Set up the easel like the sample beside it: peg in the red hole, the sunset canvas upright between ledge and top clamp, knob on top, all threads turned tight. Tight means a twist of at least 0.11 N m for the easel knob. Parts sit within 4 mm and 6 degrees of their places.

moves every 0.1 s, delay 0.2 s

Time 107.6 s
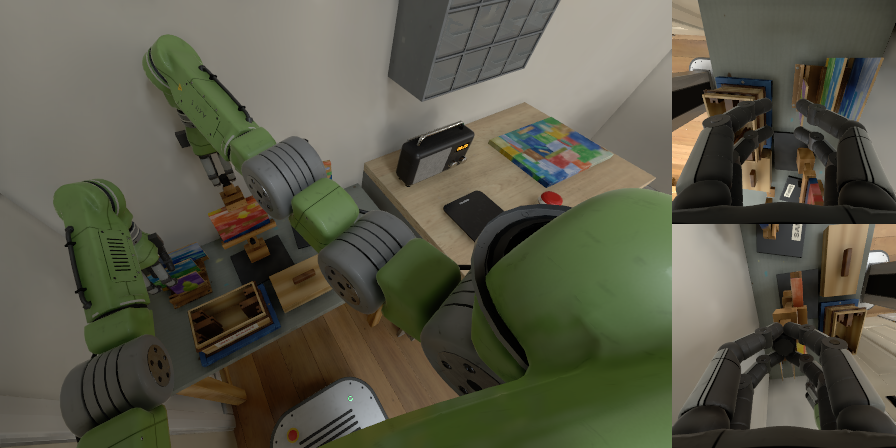C554 R431616375503600494524493403000t519493646i518506647m482508647r482494646e482571325 L396651324503600491450509586026t519520646i518479647m482479647r482521646e430603262

R502499498501554497500i500464473
R502498498502554497500r500533476e499497502 Le499501502
R502498498502554497500
R502498498502554497500
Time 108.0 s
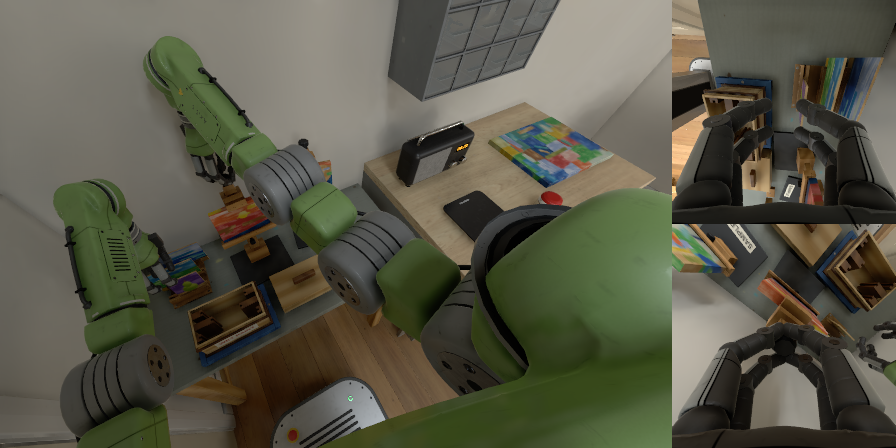C554 R431617375503600494449496414000t519495645i518504645m482506645r482496644e482572325 L396651324503600491450509586026t519520646i518479647m482479647r482521646e430603262

R502499499502554497500
R502498499502554497500
R502498499502554497500
R502498499502554497500
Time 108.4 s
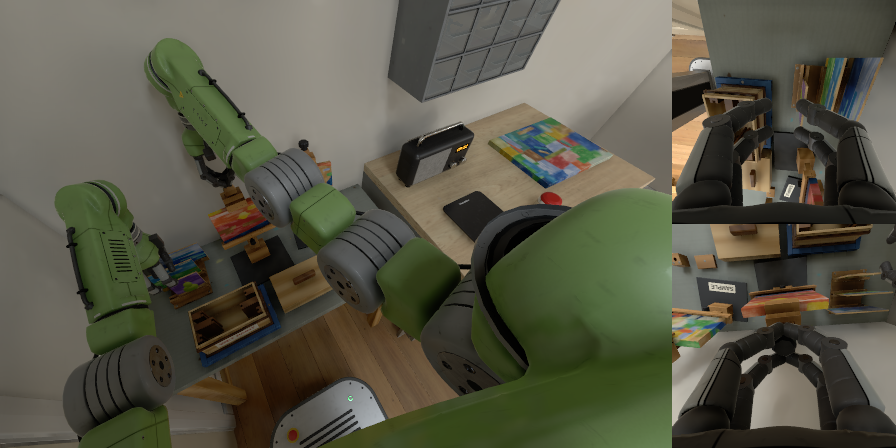C554 R431618375504600494403502474000t519495645i518504645m482506645r482496644e481575325 L396652324503600491450509586026t519520646i518479647m482479647r482521646e430604262

R502498499502555497500
R502498498502554497500
R503498498502554497500
R502498498502554497500
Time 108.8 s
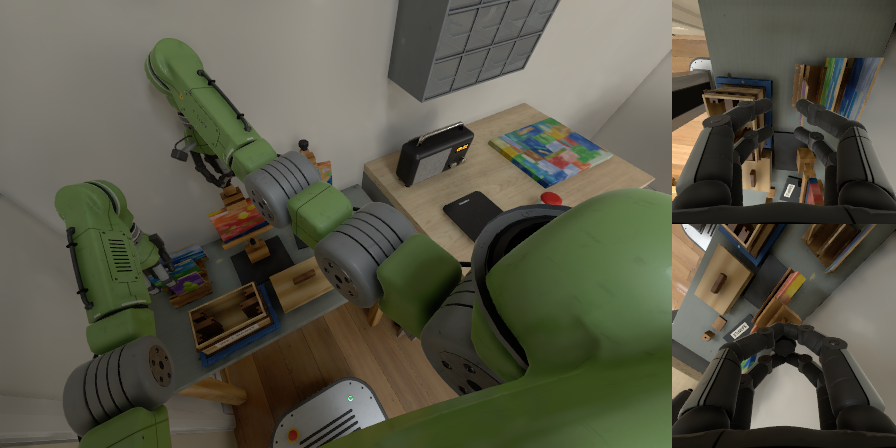C554 R431618375504600493413506550000t519495645i518504645m482506645r482496644e481577326 L396652324503600491450509586026t519520646i518479647m482479647r482521646e430604262

R502499499502554497500
R502498498502551497500
R503498498502533498500
R502499498501513499500
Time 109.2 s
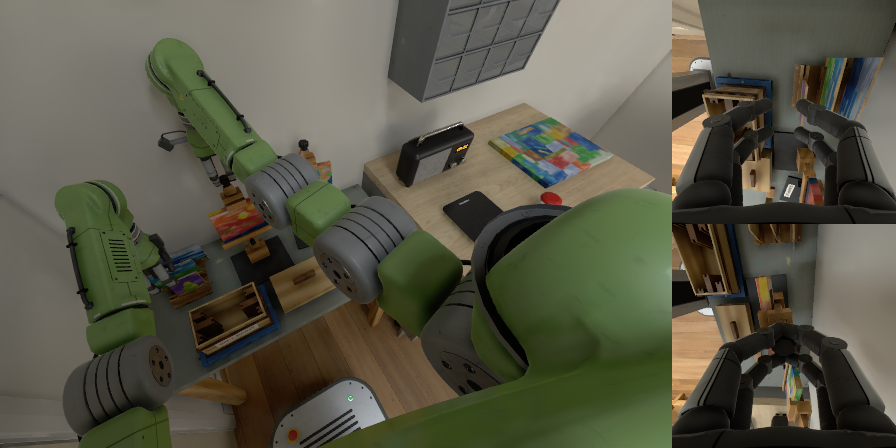C554 R431618375503600493473507596000t519495645i518504645m482506645r482496644e481577326 L396652324503600491450509586026t519520646i518479647m482479647r482521646e429604262

hold
hold
R503499498500498501500i500465474m500466476
R503499498500496501500t499518489i500474483m500474484r500524485
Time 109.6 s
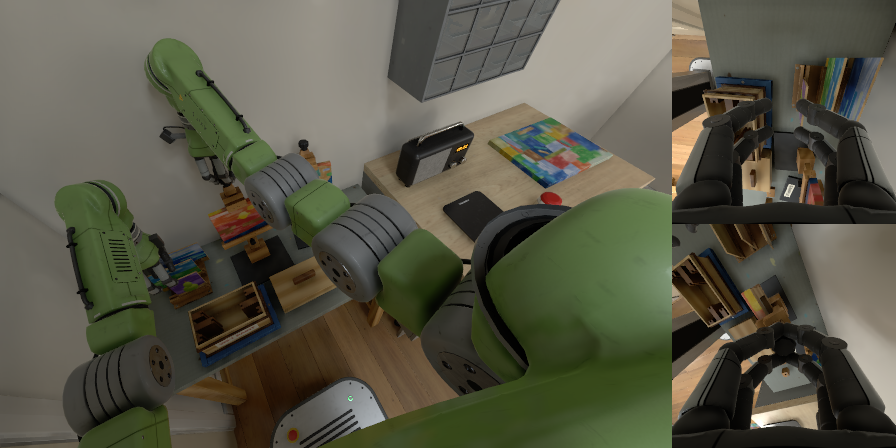C554 R431618375504600494493506600000t519495645i518504645m482506645r482496644e481577326 L396652324503600491450509586026t519520646i518479647m482479647r482521646e429604263

R502499498500491501500t499502497i500494495m500494496r500504497
R502499498499484501500t499491501i500510501m500508501r500490502
R502499498499468502500t499490501i500511501m500510501r500489502
R503499498498453503500i500510502m500509502r500490502
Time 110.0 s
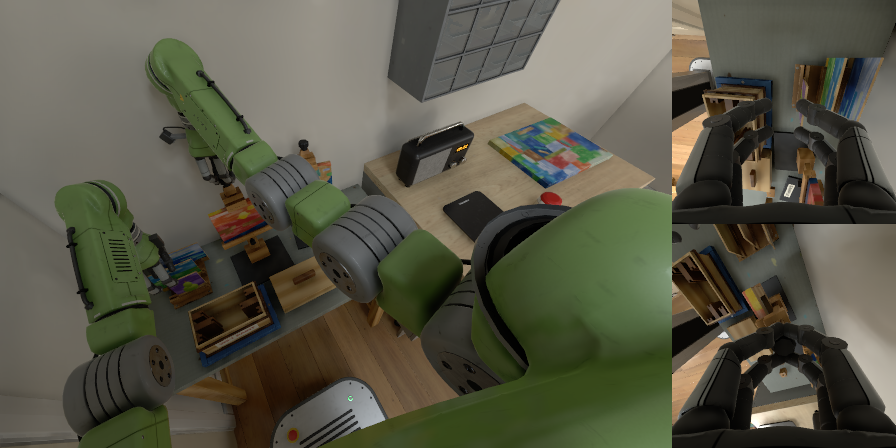C554 R431617375504600494485506599000t519493645i518505645m482506645r482495645e481577326 L396652324503600491450509586026t519520646i518479647m482479647r482521646e429604263

R503499498498445504500t500495501i500506501r500493501
R503499498498444504500t500499500r500497500
R503499497498445503500i500501500r500499500
R503499497498445503500
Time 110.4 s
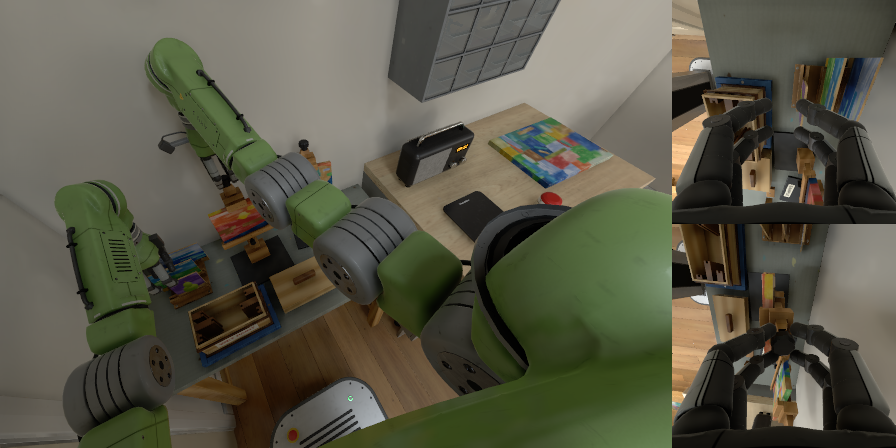C554 R431617375503600494427507568016t518484647i518516647m482515647r482484646e481577326 L396652324503600491450509586026t519520646i518479647m482479647r482521646e430604262

R503499498498444504500
R503500498498444504500
R502499498499445504500
R502499498499444504500
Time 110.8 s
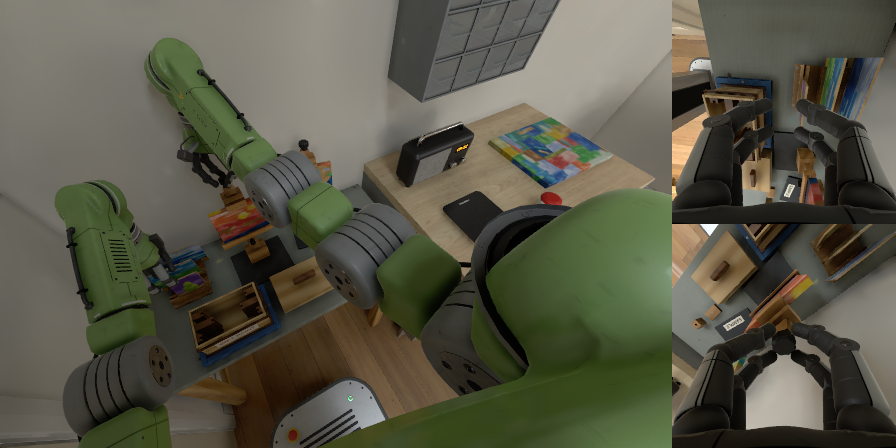C554 R431617375503600494400503495016t518484646i518516647m482516647r482484646e482575326 L396652324503600491450509586026t519520646i518479647m482479647r482521646e430604262

R502498498498444503500
R502498498498445503500
R502499498498445504500
R503500498498445504500
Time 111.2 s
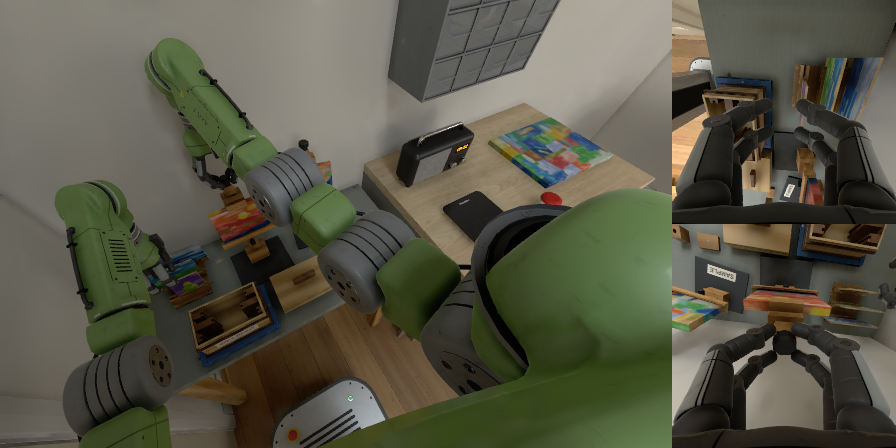C554 R431617375504600494434498425016t518484646i518516647m482516647r482484646e482572325 L396652324503600491450509586026t519520646i518479647m482479647r482521646e430604262

R503499498499445503500
R502499498499444503500e501484499 Le499501502
R501499498498444504500
R502498499498445504500e500495501
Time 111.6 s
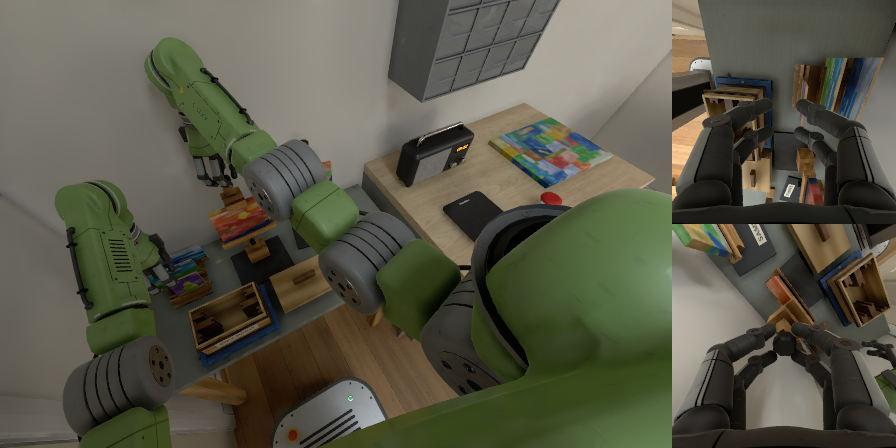C554 R431618375504600494507494400016t518484646i518516647m482516647r482484646e483568324 L396652324503600491450509586026t519520646i518479647m482479647r482521646e430604262

R503500499498445504500e500503502
R502500499499448503500
R502498499499467502500
R502499498500487501500
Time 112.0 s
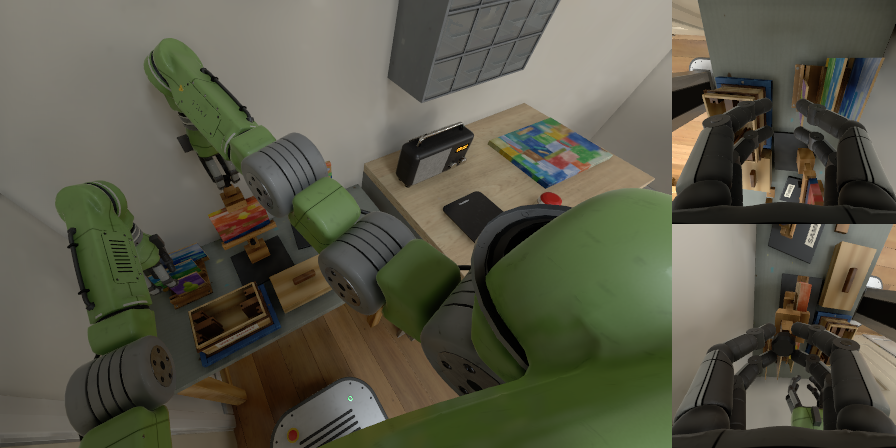C554 R431618375503600493576493436016t518484646i518516647m482516647r482484646e483566324 L396652324503600491450509586026t519520646i518479647m482479647r482521646e430605263

hold
hold
R502499498500501500500t500502500i500497500m500497500r500502500
R502500498500503500500t500504500i500495500m500495500r500504500
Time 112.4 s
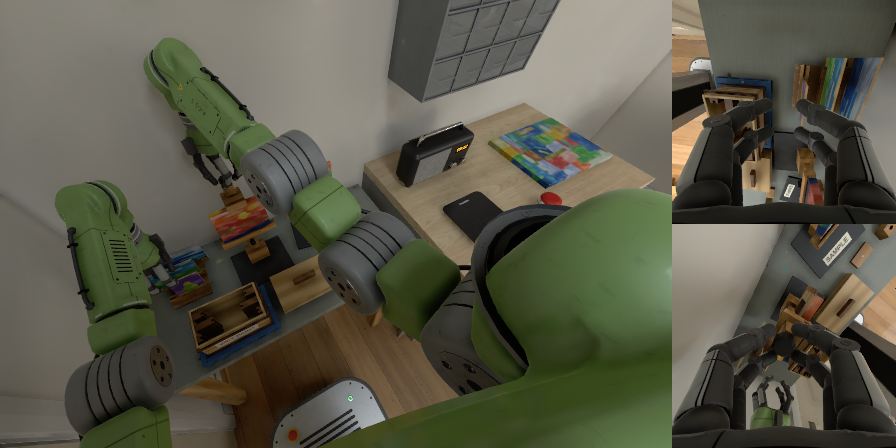C554 R431617375503600494588494453016t518484646i518516647m482516647r482484646e483565324 L396652324503600491450509586026t519520646i518479647m482479647r482521646e430605262

R502500498500505500500t500504500m500495500r500504500
R502499499500507500500t500504500i500495500m500495500r500504500
R502499499500514499500t500504500i500495500m500495500r500504500
R502499498501522498500t500504500i500495500m500495500r500504500
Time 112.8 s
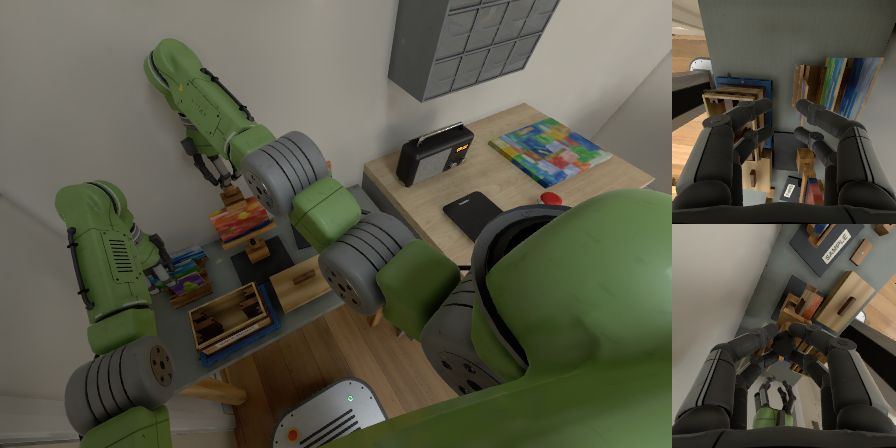C554 R431618375503600494585494448008t518488646i518512647m482511647r482487646e483566324 L396652324503600491450509586026t519520646i518479647m482479647r482521646e430605262

R502499498502535498500t500504500i500495500m500494499r500505500
R502499499502547497500t500504500i500496500m500499499r500505500
R502500499502553497500t500499500r500505500
R502500499502554497500t500505497i500491495m500489495r500509496
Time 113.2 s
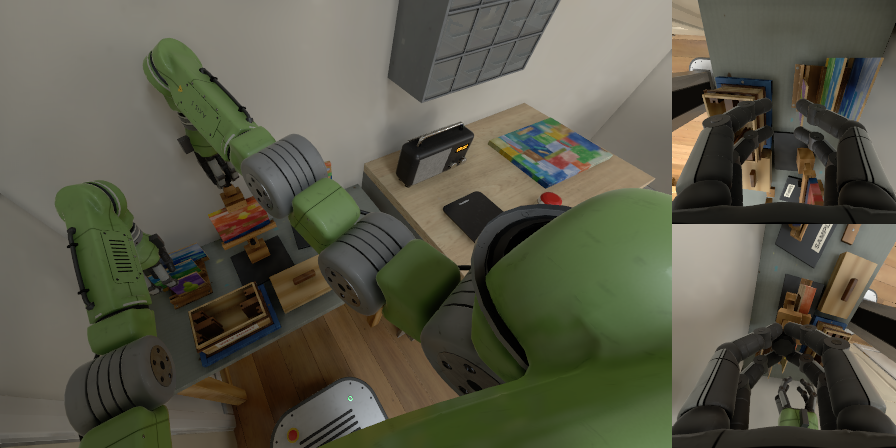C554 R431618375503600494559493420000t518492647i518507647m482508647r482490647e483569324 L396652324503600491450509586026t519520646i518479647m482479647r482521646e430605263

R502500498501554497500t500516491i500476486m500473486r500522487
R502499498501554497500t500526484i500465475m500461474r500534476
R502499499502554497500t500527483i500463472m500462472r500535474
R502498499502554497500i500464473e499500501 Le499501502
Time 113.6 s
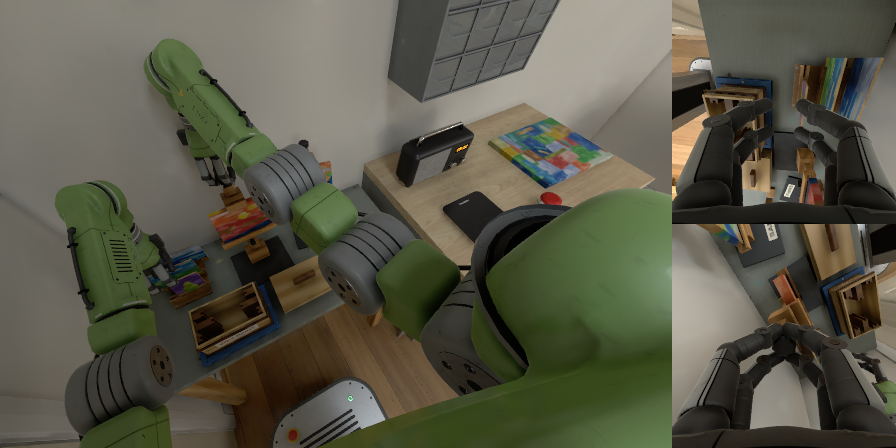C554 R431618375503600494486494401000t519494645i518504646m482506646r482495645e482573325 L396652324503600491450509586026t519520646i518479647m482479647r482521646e429605263

R502498499502554497500
R502498499502554497500
R502498499502554497500
R502498499502554497500t499525484
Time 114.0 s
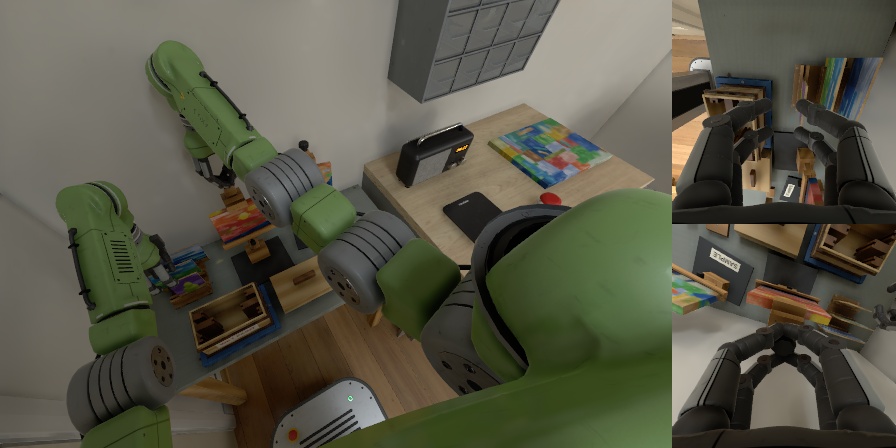C554 R431619375503600494420499440000t519495645i518504645m482505646r482495645e482575325 L396653324503600491450509586026t519520646i518479647m482479647r482521646e429606263

R502498499502554497500
R502498498502554497500
R502498498502554497500
R502498498502554497500
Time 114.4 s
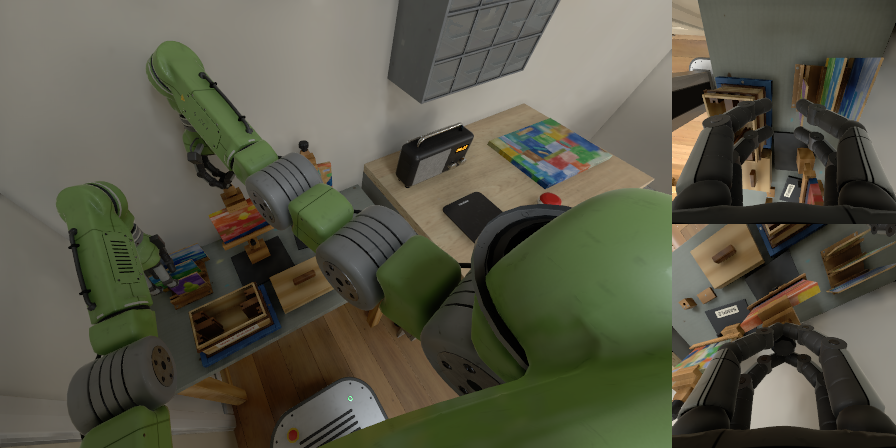C554 R431619375503600494401504513000t519494645i518504645m482505646r482495645e481577326 L396653324503600491450509586026t519520646i518479647m482479647r482521646e429606263

R502498498502554497500
R503498498502551497500
R503498498501533498500
hold
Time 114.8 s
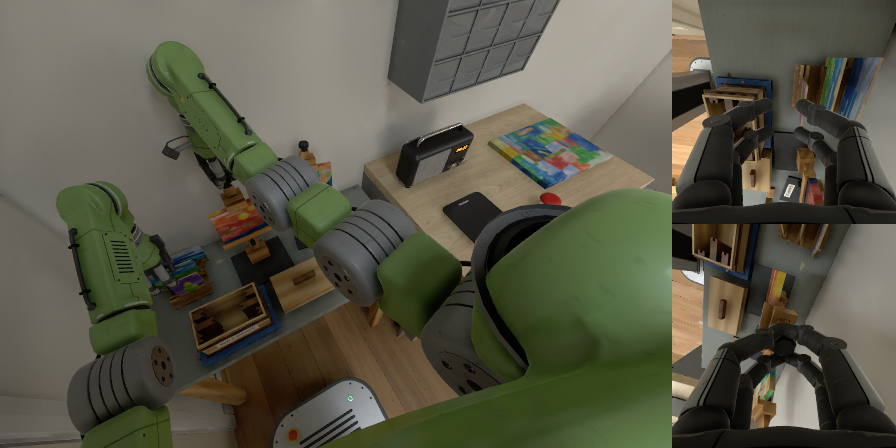C554 R431619375503600494438507578000t519494645i518504645m482505646r482495645e481578326 L396653324503600491450509586026t519520646i518479647m482479647r482521646e429606263

R502498498500502500500t500523486i500467476m500466476r500531478
Rt500518490i500474483m500473483r500524485
Rt500519489i500472482m500471482r500526484
Rt499520489i500471481m500470481r500527483
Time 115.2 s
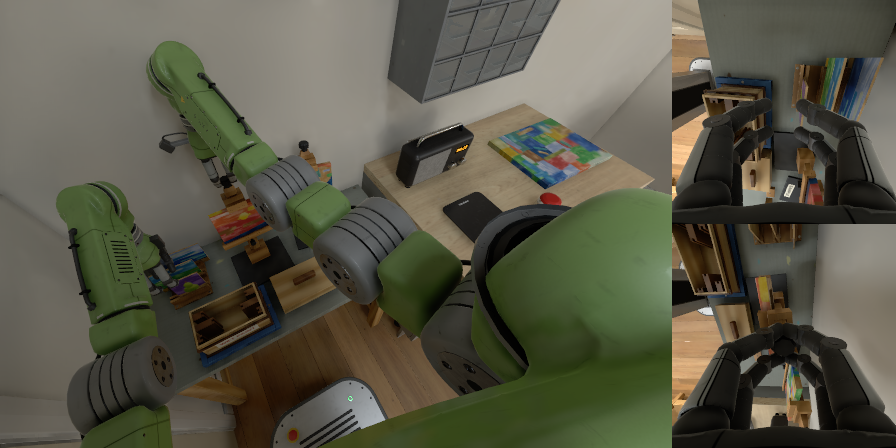C554 R431619375504600494455507589000t519494645i518504645m482505646r482495645e481578326 L396653324503600491450509586026t519520646i518479647m482479647r482521646e429606263

R502498498500499501500t499514492i500479487m500478487r500519488
R502498498500497501500t499500498i500497496m500496496r500503497
R503499498500492501500t500491501i500510501m500510501r500491501
R503498498500484501500t500491501i500512501m500511501r500490502
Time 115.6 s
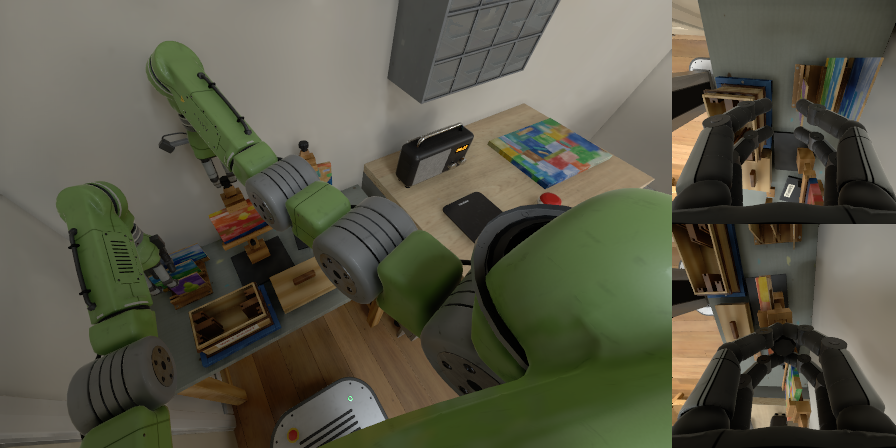C554 R431618375503600494453507588000t519493645i518504645m482505645r482494645e481578326 L396653324503600491450509586026t519520646i518479647m482479647r482521646e429606263

R503499498499468502500t500492502i500511502r500490502
R503499497498453503500t500495501r500493502
R503500497498446503500
R503499498498445503500t499500500r500499500
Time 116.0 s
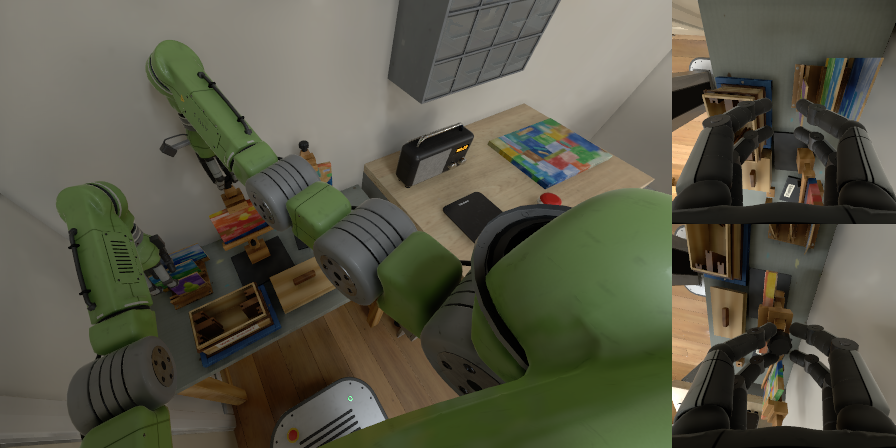C554 R431618375503600494421506561016t519484647i518516646m482515646r482484646e481578326 L396653324503600491450509586026t519520646i518479647m482479647r482521646e430606263

R503499498498444504500t500501500i500499500r500501500
R503499498498444504500i500499500
R502499498498444504500r500501500
R502499498498444503500
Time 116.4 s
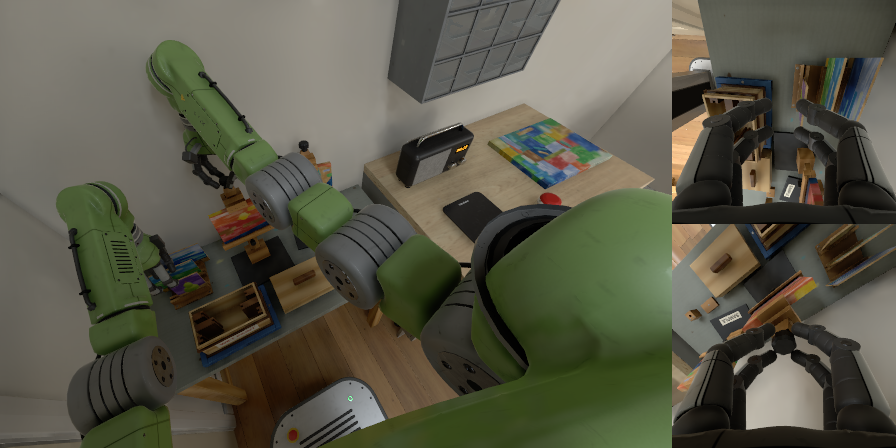C554 R431618375503600494401502486016t519484647i518516646m482516646r482483647e482576325 L396653324503600491450509586026t519520646i518479647m482479647r482521646e430606262

R502499498499445503500
R502499497499444504500
R503499498498444504500
R503499498498444504500
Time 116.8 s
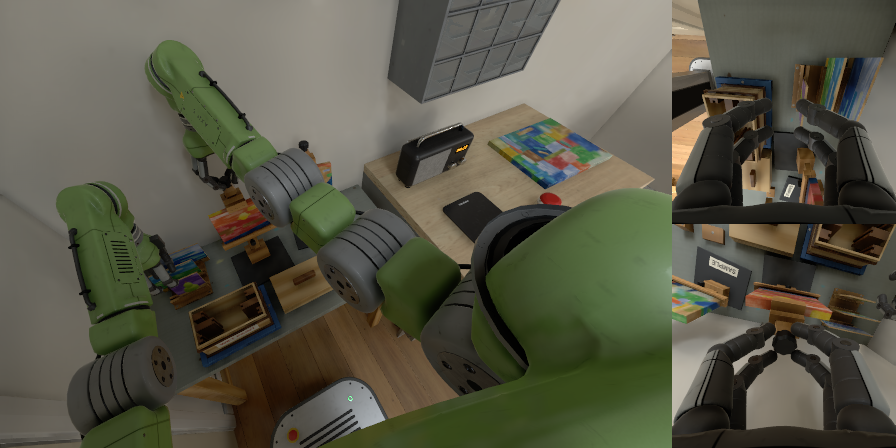C554 R431618375503600494442497419016t519484647i518516646m482516646r482484647e482574325 L396653324503600491450509586026t519520646i518479647m482479647r482521646e430606262

R502499498498445503500
R502499498498445503500
R502498499499444504500e501483499 Le499501502
R502499499499448504500e501490500
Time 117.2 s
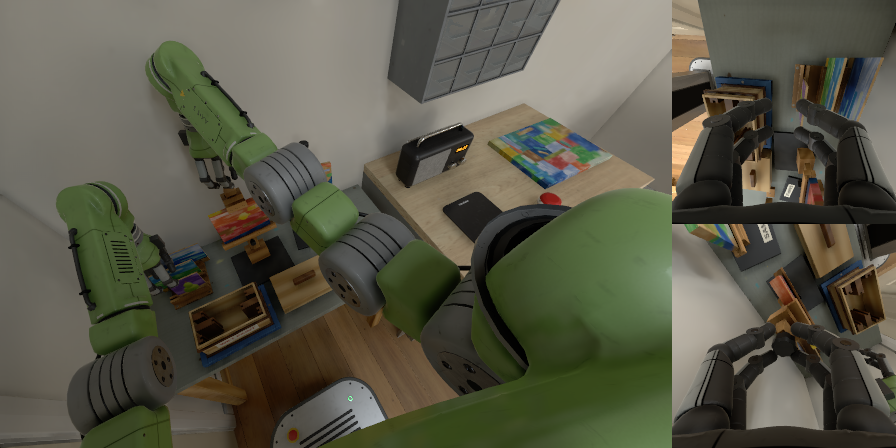C554 R431618375504600493518493402016t519484647i518515646m482516646r482484647e482569324 L396653324503600491450509586026t519520646i518479647m482479647r482521646e429606262

R502499498499467502500
R502500498500487501500
hold
R502499499500500500500
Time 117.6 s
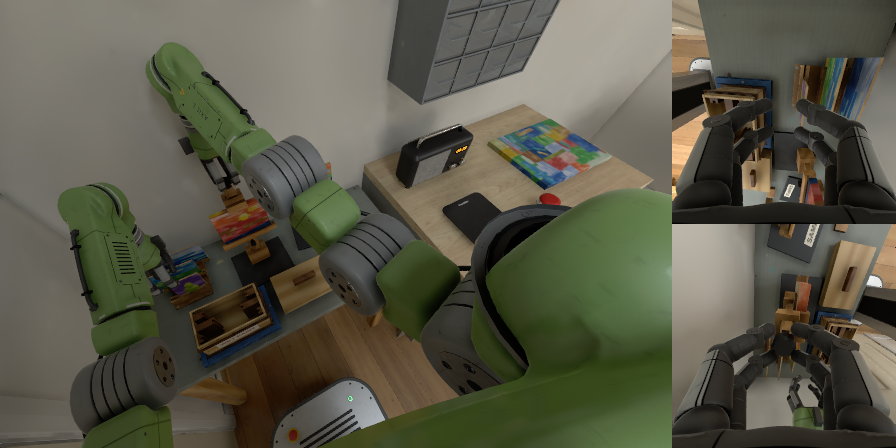C554 R431619375503600494563493423016t519484647i518515646m482516646r482484647e483568324 L396653324503600491450509586026t519520646i518479647m482479647r482521646e429607263

hold
hold
R502500498500501500500t500503500i500498500m500498500r500503500
R502499498500503500500t500505500i500495500m500495500r500506500
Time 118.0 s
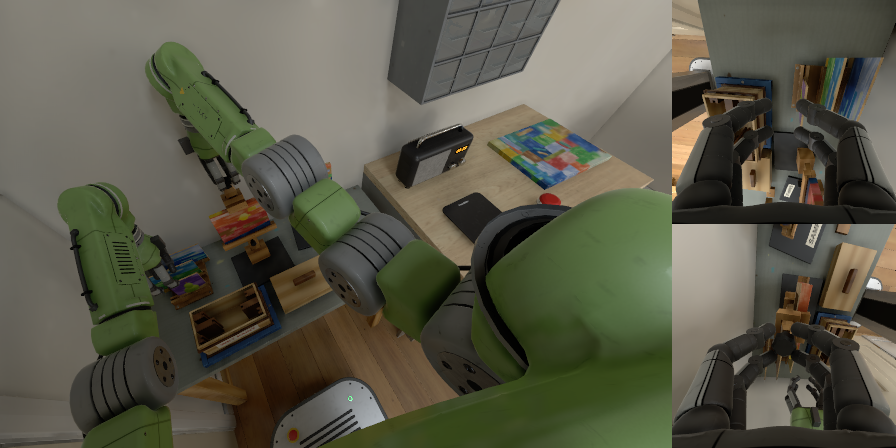C554 R431619375504600494563493423016t519484647i518515646m482516646r482484647e483567324 L396653324503600491450509586026t519520646i518479647m482479647r482521646e429607263

R502499498500505500500t500505500
R502499499501507500500t500505500i500495500m500495500r500506500
R502500499501514499500t500505500i500495500m500495500r500506500
R502499498501522499500t500505500i500495500m500495500r500506500
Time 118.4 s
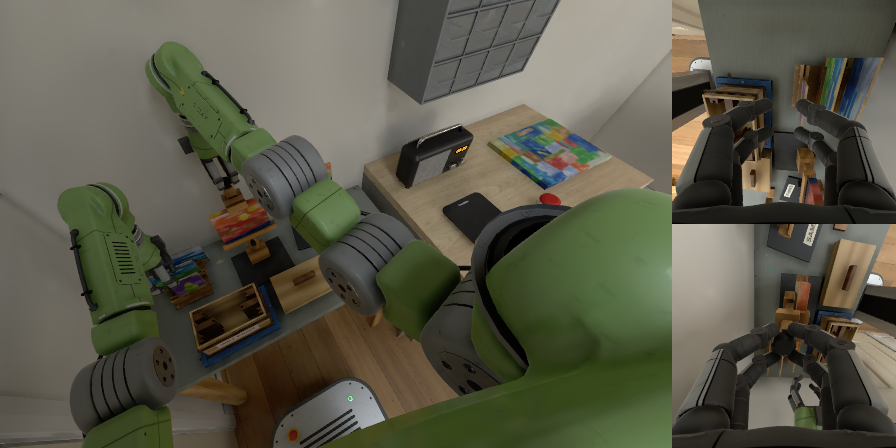C554 R431619375503600494558493419006t519489647i518511647m482511647r482489647e483568324 L396653324503600491450509586026t519520646i518479647m482479647r482521646e429607263

R502499498501535498500t500505500i500495500m500495500
R502499499501547497500t500505498i500493497m500493497r500508496
R502500498501553497500t500515492i500479488m500477488r500523487
R503500498502554497500t500524484i500466476m500465476r500535475
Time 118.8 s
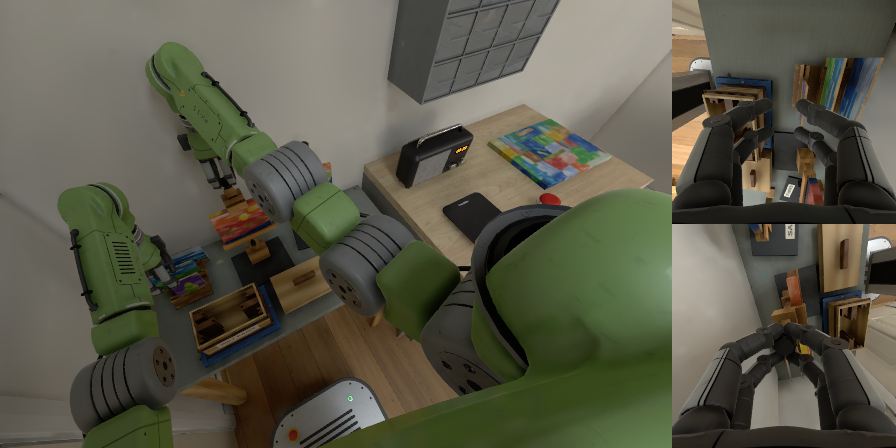C554 R431619375503600494514493401000t519494647i518507647m482508647r482494647e482571324 L396653324503600491450509586026t519520646i518479647m482479647r482521646e429607263

R502499498502554497500t499526482i500463473m500462472r500537472
R502499499502554497500t499526483
R502498498502554497500m500463473
R502498498502554496500
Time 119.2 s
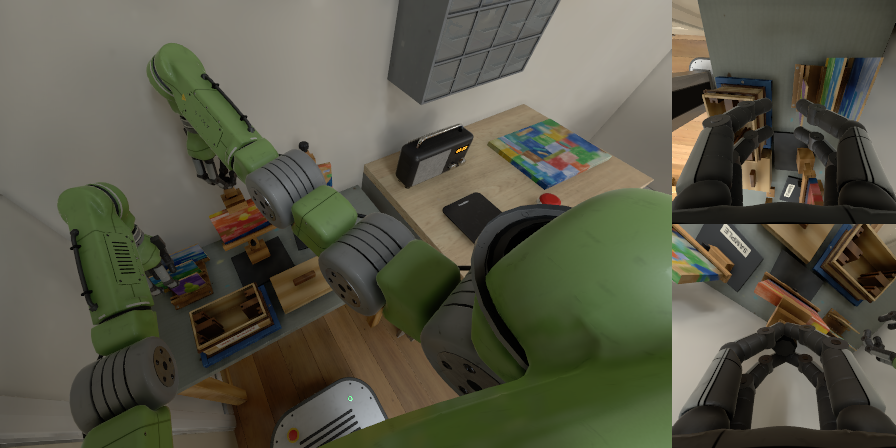C554 R431619375503600494441497420000t519496645i518505645m482506646r482497645e482575325 L396653324503600491450509586026t519520646i518479647m482479647r482521646e429607263

R502498499501554497500
R502498499502554497500
R503498499502554497500
R502498499502554497500
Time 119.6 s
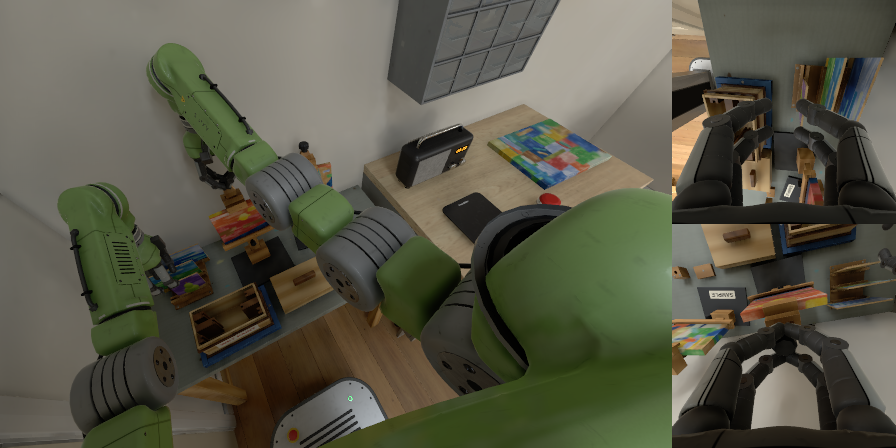C554 R431619375504600494401502484000t519496645i518505645m482506646r482497645e481577325 L396653324503600491450509586026t519520646i518479647m482479647r482521646e429607263

R502498499502554497500
R502498499502554497500
R503498499502554497500
R503498499502554497500
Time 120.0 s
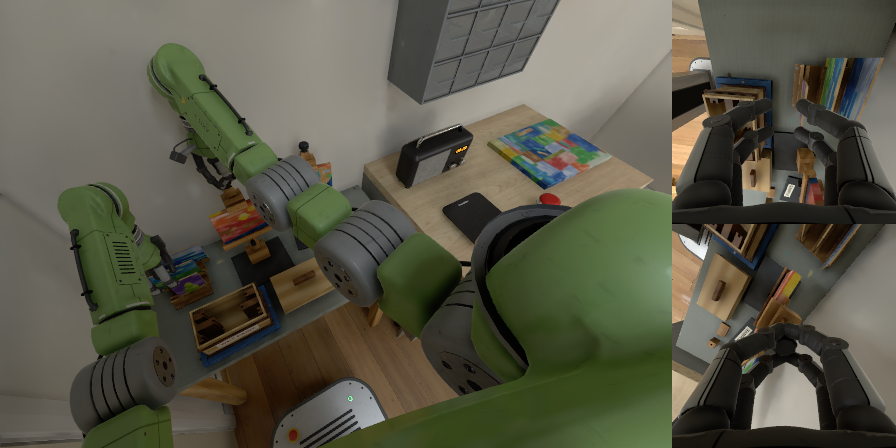C554 R431619375504600493419507558000t519496645i518505645m482506646r482497645e481578326 L396653324503600491450509586026t519520646i518479647m482479647r482521646e429607263

R503498499502554497500
R503498499502550497500
R503498499501533498500
hold
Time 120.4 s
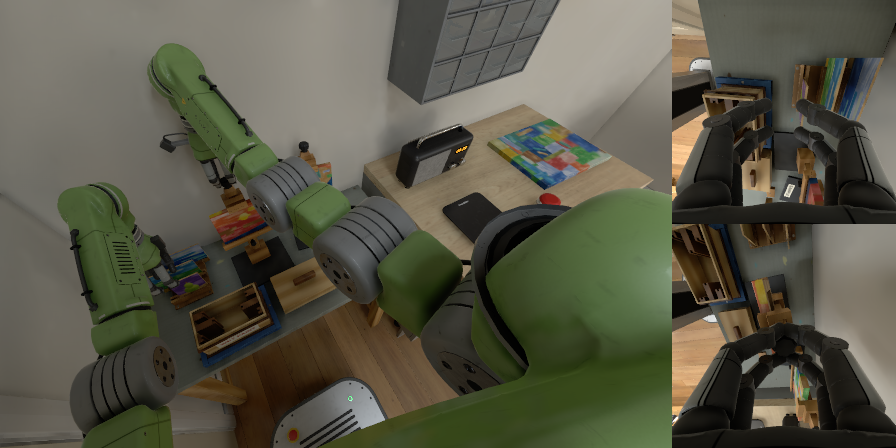C554 R431619375504600494481507598000t519496645i518505645m482506646r482497645e481579326 L396653324503600491450509586026t519520646i518479647m482479647r482521646e429607263

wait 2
Rt499522486i500467478m500466477r500532478
R502499498501497501500t499510494i500483490m500482489r500516490
R502499498500491501500t499494499i500503499m500502498r500495499
R502499498499483501500t500489501i500511501m500510501r500488501
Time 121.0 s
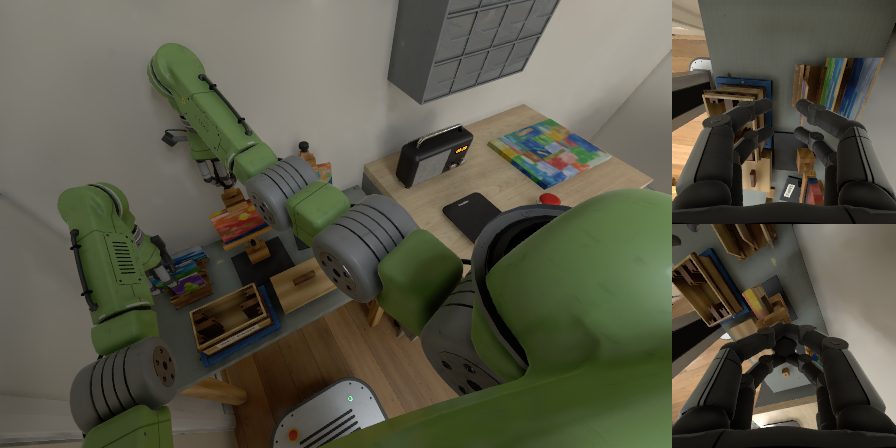C554 R431619375504600493492507599000t519496645i518505645m482506646r482497645e481579326 L396653324503600491450509586026t519520646i518479647m482479647r482521646e429607263

R502498499499468502500r500489502
R503499498499453504500t500493502i500510502r500490502
R503499497498446504500i500504501r500495501
R503499498498444504500t500499500r500498500
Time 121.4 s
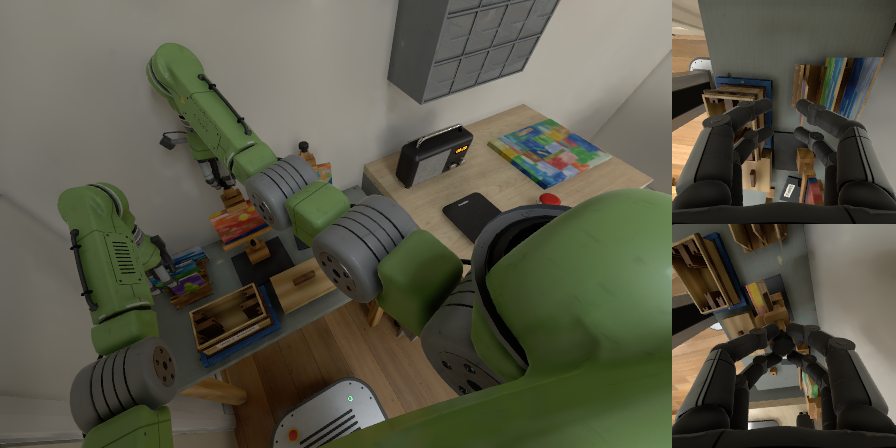C554 R431619375504600494460507591013t519485646i518514646m482514646r482486646e481578326 L396653324503600491450509586026t519520646i518479647m482479647r482521646e429607263

R503498498498444503500
R503499498498444503500r500501500
R502499497498445504500i500499500
R502499498498445504500
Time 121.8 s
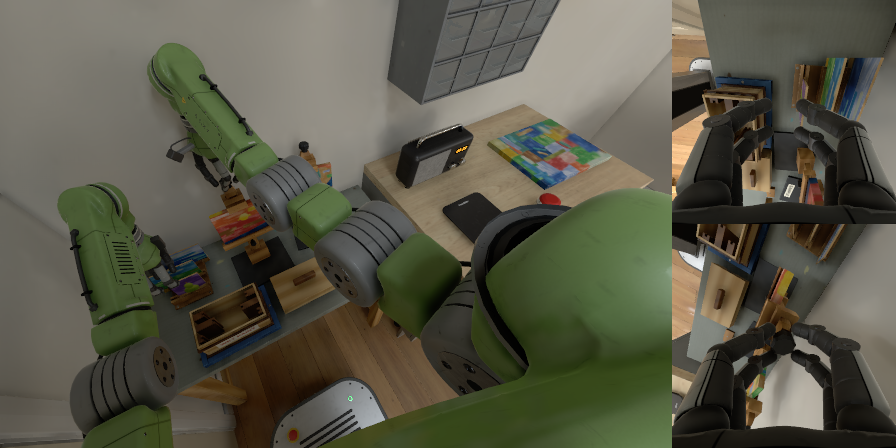C554 R431619375504600494406506534017t519484647i518517647m482516647r482483646e481577326 L396653324503600491450509586026t519520646i518479647m482479647r482521646e429607263

R503499498499444504500
R503499498499444504500
R503499498498445503500
R502498498498445503500
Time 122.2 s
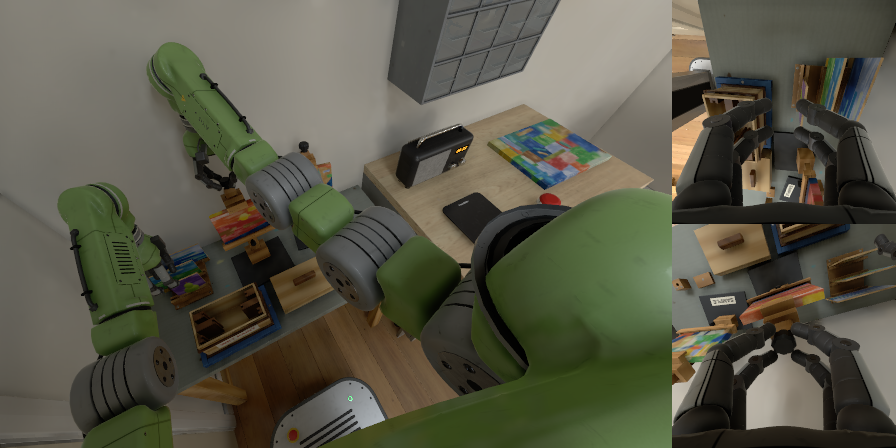C554 R431619375503600494410500457016t519484646i518516647m482516647r482484647e482576325 L396653324503600491450509586026t519520646i518479647m482479647r482521646e430607263

R502499498498444503500
R502500498499444504500
R502499498498445504500
R502499498498445504500
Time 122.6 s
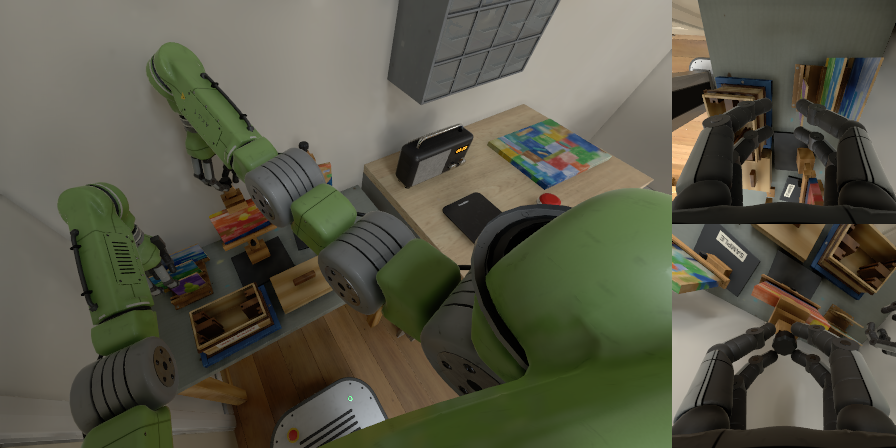C554 R431619375504600494468495405016t519484646i518516647m482516647r482484647e482573325 L396653324503600491450509586026t519520646i518479647m482479647r482521646e429607263

R502498499499445504500
R502499499499444504500
R502499498498444503500e500492501
R502499498498448503500
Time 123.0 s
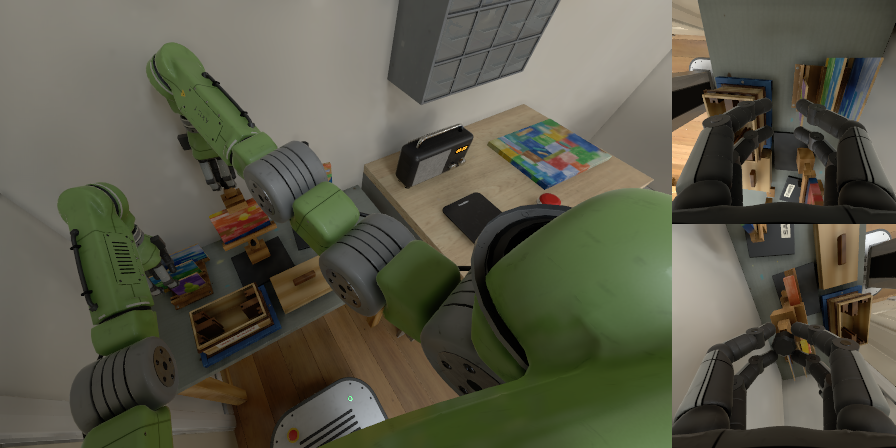C554 R431619375503600494545493411016t519484646i518516647m482516647r482484647e483569324 L396653324503600491450509586026t519520646i518479647m482479647r482521646e429607263

R502499499499467502500
R502499499500487501500
hold
hold
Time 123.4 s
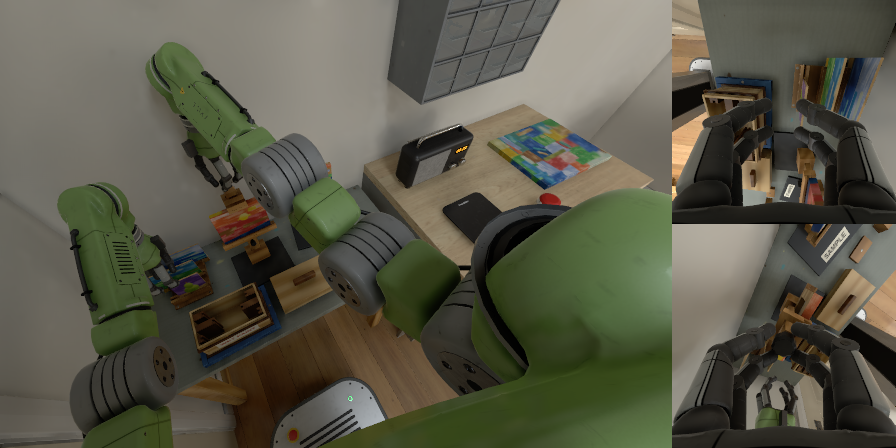C554 R431619375504600494588494452016t519484646i518516647m482516647r482484647e483566324 L396653324503600491450509586026t519520646i518479647m482479647r482521646e429607263

Rt500502500i500497500m500497500r500503500
R502499498500503500500t500505500i500495500m500495500r500505500
R502499498500505500500i500495500m500495500r500505500
R502499499501508500500t500505500i500495500m500495500r500505500
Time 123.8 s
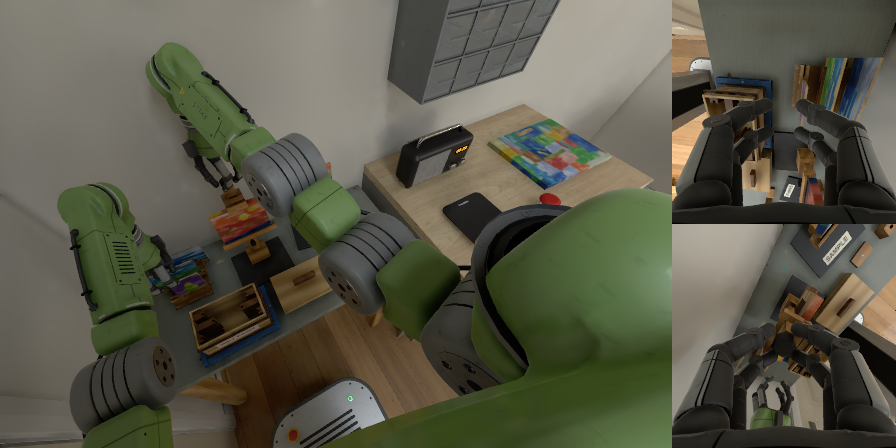C554 R431619375504600494588494452014t519485646i518514647m482515647r482485647e483567324 L396653324503600491450509586026t519520646i518479647m482479647r482521646e429607263

R502499499501514499500t500505500i500495500m500495500r500505500
R502499498501522499500t500505500i500495500m500494500r500505500
R502499498501536498500t500505500i500495500m500494500r500505500
R503499498501548497500t500505498i500492496m500492496r500508496
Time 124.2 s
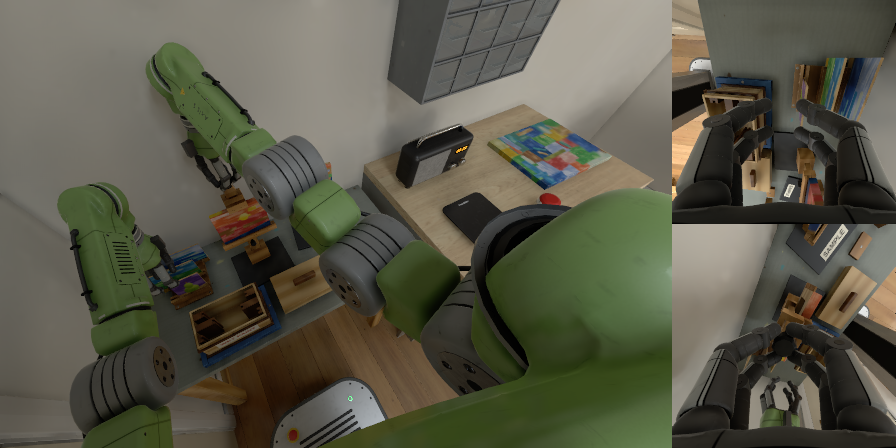C554 R431619375504600494579493439001t519491647i518509647m482510647r482491647e483568324 L396653324503600491450509586026t519520646i518479647m482479647r482521646e429607263

R503499498502555496500t500515492i500478487m500477487r500522487
R503500498502556496500t500524484i500466476m500465475r500534476
R502499498502556497500t499526483i500463473m500463473r500536474
R502498498502556497500m500463473
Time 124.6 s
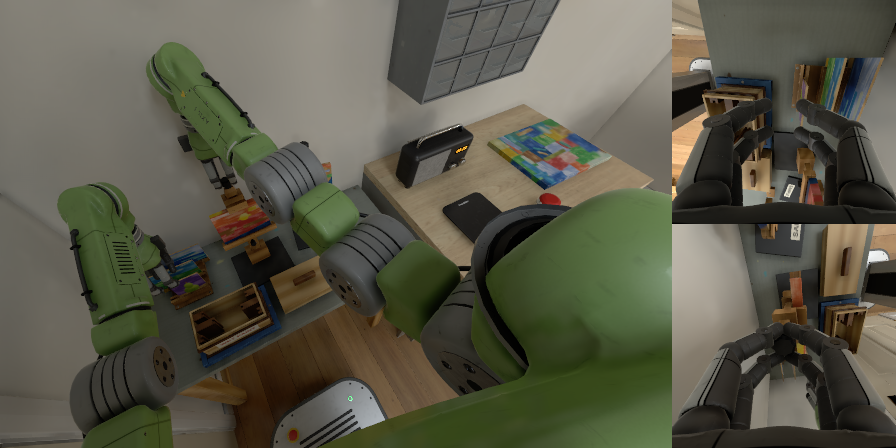C554 R431619375504600494522493403000t519494646i518505646m482506646r482495645e482573324 L396653324503600491450509586026t519520646i518479647m482479647r482521646e429607263

R502498498502556497500e499502501 Le499501502
R502498497502557497500
R503498497502557497500
R503498498502556497500
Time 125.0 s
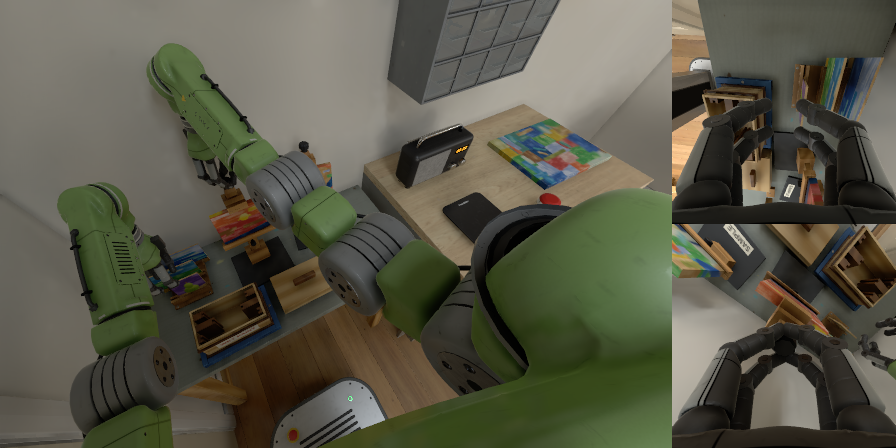C554 R431620375504600494445497417000t519495645i518505645m482506646r482496645e482575324 L396653324503600491450509586026t519520646i518479647m482479647r482521646e429607263

R502498499502556497500
R502498498502556497500
R503498498502556497500
R503498497502556496500
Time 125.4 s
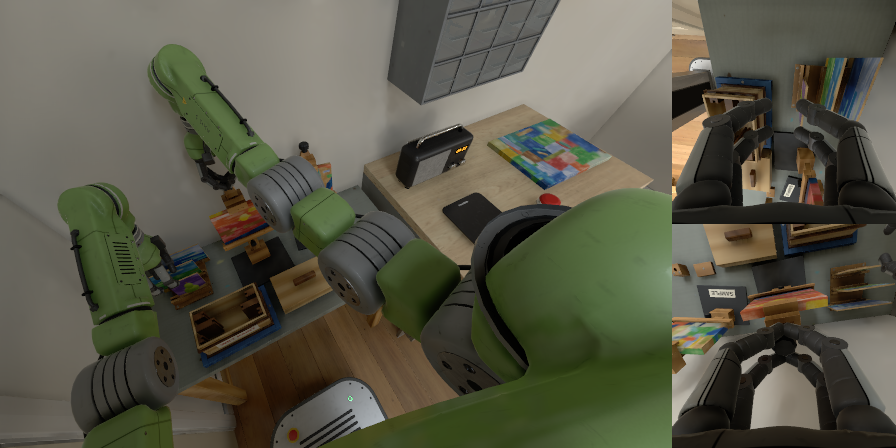C554 R432620375503600494402502482000t519495645i518505645m482506646r482496645e482578325 L396653324503600491450509586026t519520646i518479647m482479647r482521646e429607263

R503498497502557496500
R502498497502555497500
R503498498502548498500
R503498498502540498500t500523486i500467477m500466476r500531478
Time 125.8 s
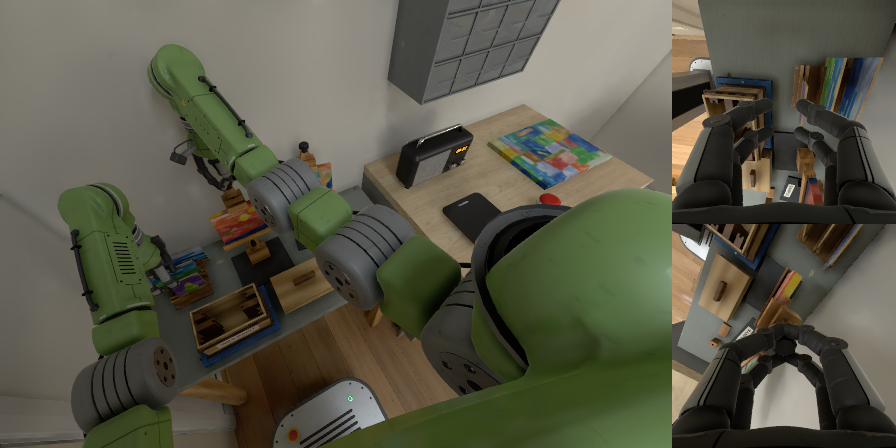C554 R432620374504600494420507559000t519495645i518505645m482506646r482496645e481580325 L396653324503600491450509586026t519520646i518479647m482479647r482521646e429607263

R503498498501530498500t500519489i500472483m500471482r500526484
R503498497501521499500t499522486i500469479m500467478r500529480
R503499498501511500500t499524485i500466476m500464475r500533477
R503499498500504500500t499526484i500465474m500463473r500534475
